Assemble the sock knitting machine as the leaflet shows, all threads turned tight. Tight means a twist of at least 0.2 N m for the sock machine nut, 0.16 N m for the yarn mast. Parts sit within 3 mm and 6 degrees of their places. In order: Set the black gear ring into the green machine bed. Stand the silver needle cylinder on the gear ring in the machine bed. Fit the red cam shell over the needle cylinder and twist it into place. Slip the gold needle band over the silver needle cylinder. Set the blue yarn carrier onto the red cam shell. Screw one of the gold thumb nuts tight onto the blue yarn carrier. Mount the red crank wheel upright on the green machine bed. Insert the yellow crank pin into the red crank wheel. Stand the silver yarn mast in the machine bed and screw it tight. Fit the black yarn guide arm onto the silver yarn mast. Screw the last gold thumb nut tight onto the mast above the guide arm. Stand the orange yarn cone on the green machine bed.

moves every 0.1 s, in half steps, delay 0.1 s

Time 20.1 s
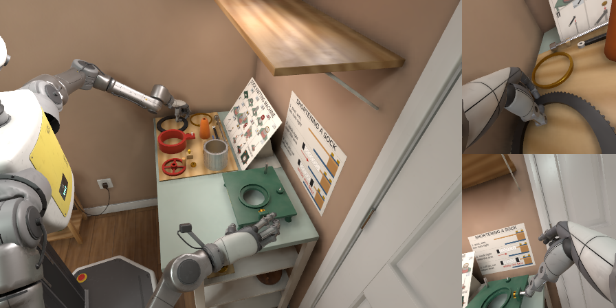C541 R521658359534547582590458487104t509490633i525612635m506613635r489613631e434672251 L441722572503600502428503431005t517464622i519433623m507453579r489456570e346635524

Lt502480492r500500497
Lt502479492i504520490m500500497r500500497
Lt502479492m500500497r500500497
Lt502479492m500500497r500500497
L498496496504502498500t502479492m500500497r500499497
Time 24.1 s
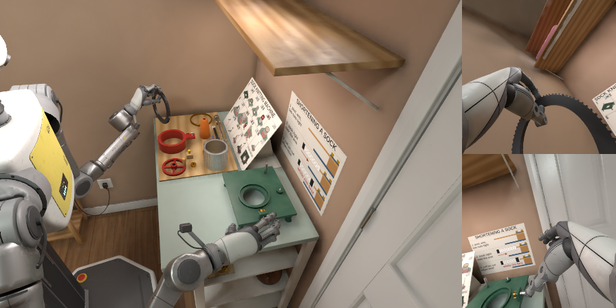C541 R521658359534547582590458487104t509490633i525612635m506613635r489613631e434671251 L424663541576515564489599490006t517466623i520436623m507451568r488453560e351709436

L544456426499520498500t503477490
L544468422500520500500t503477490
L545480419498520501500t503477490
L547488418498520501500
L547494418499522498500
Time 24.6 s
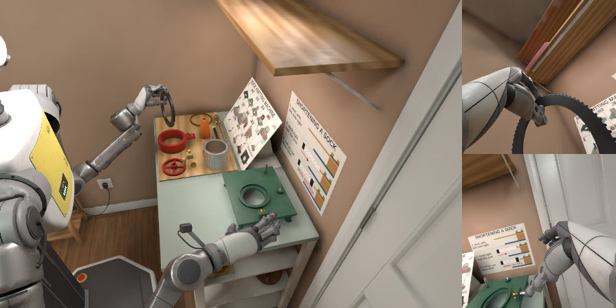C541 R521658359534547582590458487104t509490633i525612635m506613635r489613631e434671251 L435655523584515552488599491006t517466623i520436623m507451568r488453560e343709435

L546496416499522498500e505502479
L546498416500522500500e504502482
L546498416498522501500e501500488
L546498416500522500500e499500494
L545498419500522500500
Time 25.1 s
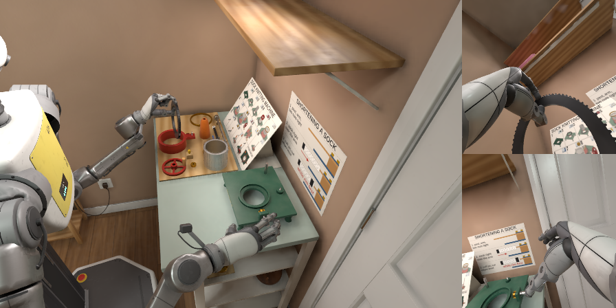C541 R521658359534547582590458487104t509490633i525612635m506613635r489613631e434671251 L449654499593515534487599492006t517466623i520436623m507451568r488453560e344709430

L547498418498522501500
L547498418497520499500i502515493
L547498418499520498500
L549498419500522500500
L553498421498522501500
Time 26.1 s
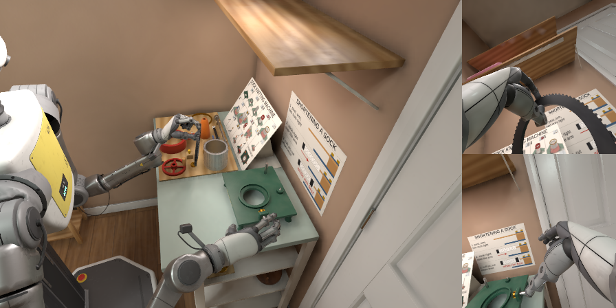C541 R521658358534547582590458487104t509490633i525612635m506613635r489613631e434671251 L478656457599515500485599495006t517466623i520436623m507451568r488453560e354709426

L572508443498516501500e552498524
L574508444500516500500e557496522
L575508446500516500500e561494521
L575508446498516501500e563492525
L575508446498516501500e563490528
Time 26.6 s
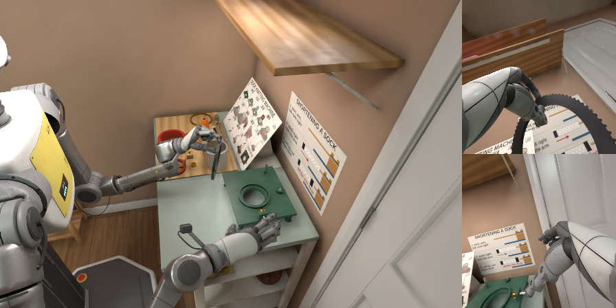C541 R521658358534547582590458487104t509490633i525612635m506613635r489613631e434672251 L498659442598514485485599497006t517465622i520436623m507451568r488453560e368709430

L574508447498516501500e563486525
L564512454500514500500e556484520
L545522469500510500500e536490512
L522526486e517496507
L505514497
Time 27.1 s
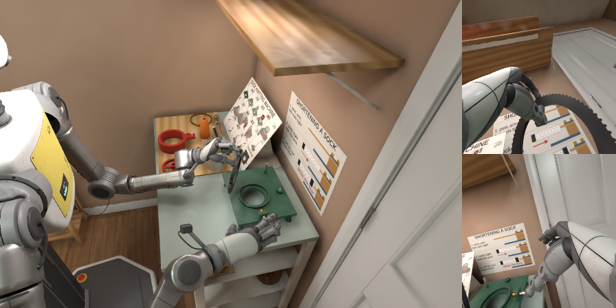C541 R521658358534547582590458487104t509490633i525612635m506613635r489613631e434671251 L514664430595514474485599498006t517466622i520436623m507451568r488453560e382706434

L498500501
hold
hold
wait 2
L495494503t506476489i501515493
Lt506476489
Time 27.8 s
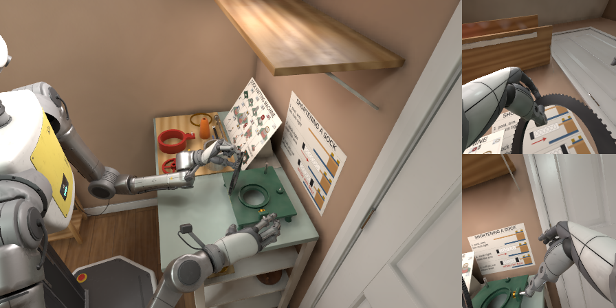C541 R521658358534547582590458487104t509490633i525612635m506613635r489613631e434672251 L515665429595514474485599498006t517466622i520436623m507451568r488453560e382706434

L495496503t506476489
Lt506476489i503514493
Lt506476489
Lt506476489
L496506502503502501500t506476489
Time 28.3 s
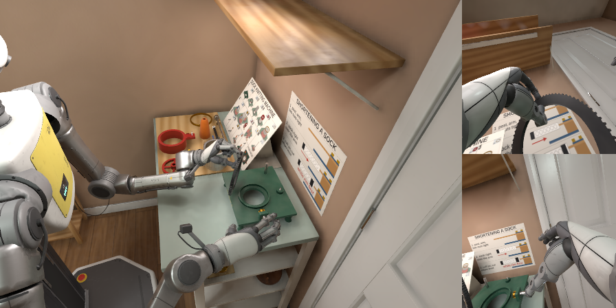C541 R521658358534547582590458487104t509490633i525612635m506613635r489613631e434672251 L514665430595514474485599498006t517465622i519435623m507451568r488453560e382706434

L496518502504504500500t506477489
L499526503t506477489
L503524501502502504500t507476489
L520516494506502515500t507476489
L539506488509502529500t507476489
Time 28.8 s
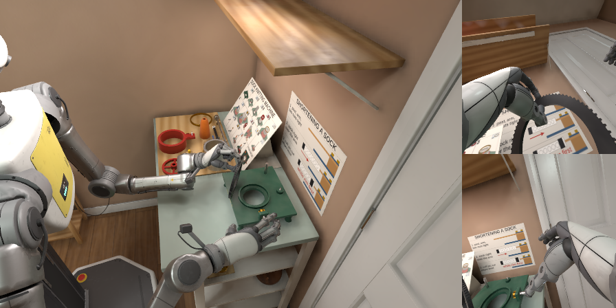C541 R521658358534547582590458487104t509490633i525612635m506613635r489613631e434672251 L515671430595516472483599500005t517465622i520435623m507451568r488453560e382706435

L551504486511502537500t507477489i502515493
L554508487513500541500t507477489i502516493
L551514486514500543500t507477489
L550516487514500543500t507477489
L548522488513500541500t507477489
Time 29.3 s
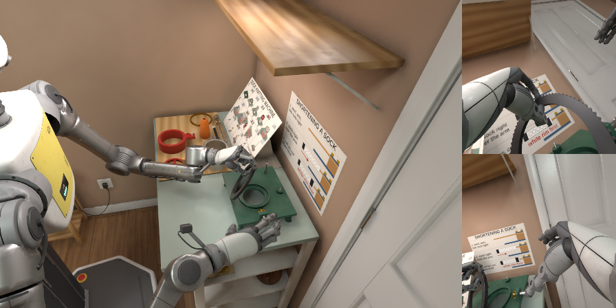C541 R521658358534547582590458487104t509490633i525612635m506613635r489613631e434672251 L529675425584549474452587511005t517465622i519434623m507451568r488453560e393698458

L549526490513500541500t507477490
L546530489514500543500t507477490
L543532491514500543500t507477489
L537538494514500543500t507477489
L536540494514500543500t507477489
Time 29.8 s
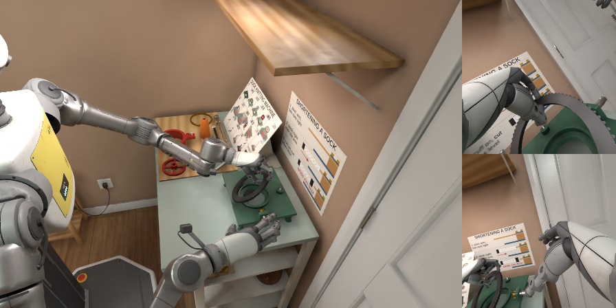C541 R521658358534547582590458487104t509490633i525612635m506613635r489613631e434672251 L540684422564575480428567519005t517464622i519434624m507451568r488453560e414674480

L531544495514500543500t507478489
L528544494514500543500t507478489
L522544495512500539500t507478489
L517538498512502535500t507478489e563418469
L511530499509502529500t507478489e550434466
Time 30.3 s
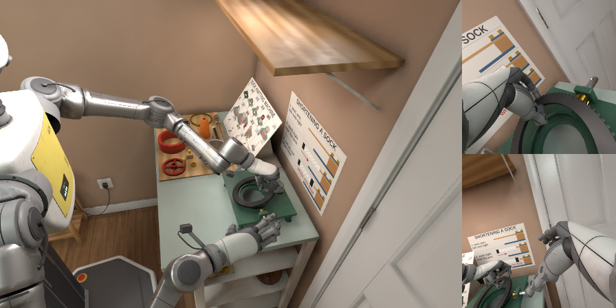C541 R521658358534547582590458487104t509490633i525612635m506613635r489613631e434672251 L547698420532594490409534525005t517464622i519434624m507451568r488453560e433650479

L507522501508500523500t507478489e540450465
L506520499506500520500t507478489e532464462
L504520500507500517500t507478489e529472462
L503512501504500512500t507478489e521482471
Lt507478489e512490484
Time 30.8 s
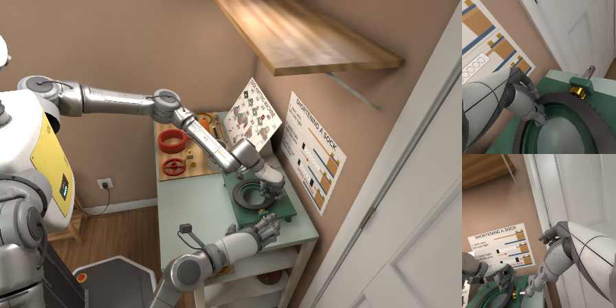C541 R521658358534547582590458487104t509490633i525612635m506613635r489613631e433671251 L549706420510599496404511526005t517464622i519434624m507451568r488453560e443638471

Lt507477490
Lt507478490
L500498500t506481492i502515493
Lt503492497i501507497
Lt500500499i501500500
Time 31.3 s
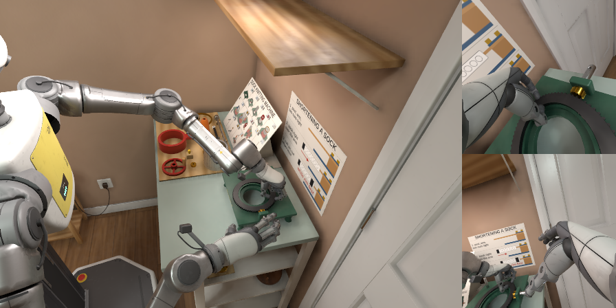C541 R521658358534547582590458487104t509490633i525612635m506613635r489613631e434671251 L549706420509600497404510526005t517464622i519434624m507451568r488453560e444637470

Lt500501500i500499500
Li500499500
L496498500t499503500i499496500m500501504r500502503
Lt499507500i499494499m500501506r500501505
Lt499508500i499494499m500500506r500501506
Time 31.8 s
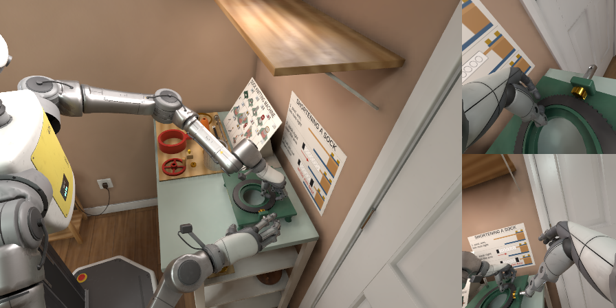C541 R521658358534547582590458487104t509490633i525612635m506613635r489613631e434671251 L549706420510599497404510527009t517467622i519431624m507452570r488454562e444637470

Lt499505501m500500507r501501506
Lt499503501i499498500m500500506r501501505
Lt500500501m500501505r501502504
L496482500r500501503
L496460500
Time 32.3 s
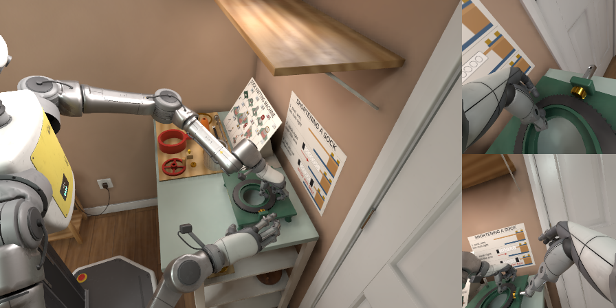C541 R521658358534547582590458487104t509490633i525612635m506613635r489613631e434671251 L549706420510599497404510527017t516473623i517426623m507453579r490456570e444637470

L498444501t500500499
L496442502
L496460502
L496480502
hold
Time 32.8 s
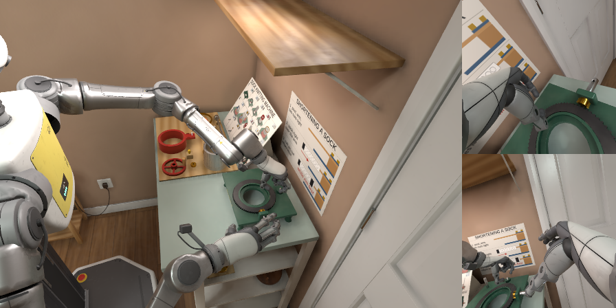C541 R521658358534547582590458487104t509490633i525612635m506613635r489613631e434671251 L549695420510599497404510527017t516473622i517426623m507453580r489456571e444631473

hold
hold
Lt500501503i500497504m500500503
Lt498510509i499486510m499498518r500502510
Lt495524513i502473512m498478543r499493537
Lt494532508i507469507m499454548r498464556
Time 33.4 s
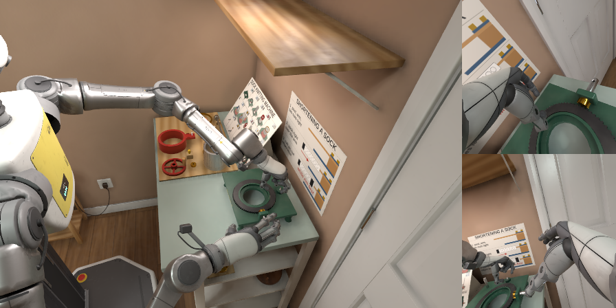C541 R521658358534547582590458487104t509490633i525612635m506613635r489613631e434671251 L549695420510599497404510527027t514478628i517416632m506453592r489458577e444630473

Lt495527502i505481502m499443535r499435547
Li506490498m502457513r501439522
Lm501476502r501469504
Li502497499m501490499r501486498
Lt500501500
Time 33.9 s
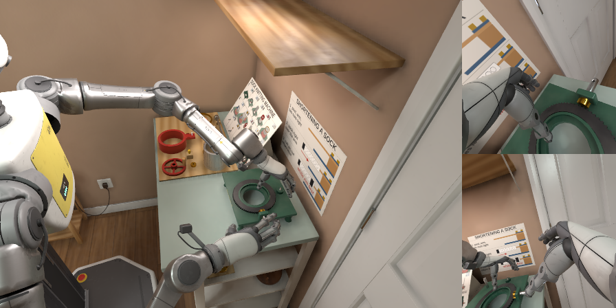C541 R521658358534547582590458487104t509490633i525612635m506613635r489613631e434671251 L549695420510599497404510527104t509509633i525388635m506390636r489392632e444630473

R497498504t500501500i500499500m500499500r500499500 L496496502t500497501i500503501m500501500r500498499
R493504524496496502500t501504501i500496501m500495500r500495500 L484482517497496499500t501493501i500508501m500505500r500505500
R488514554494494506500t501507500i500493500m500492500r500492500 L469460539493492499500t502490500i500511500m500509500r500509500e477478551
R484520584493490508500t501509500i500491500m500490500r500490500 L454442561489488501500t502490500i500511500m500510500r500511500
R481524599491488509500t502510500i500490500m500490500r500490500 L446432572488486502500t501491500i500510500m500511500r500511500
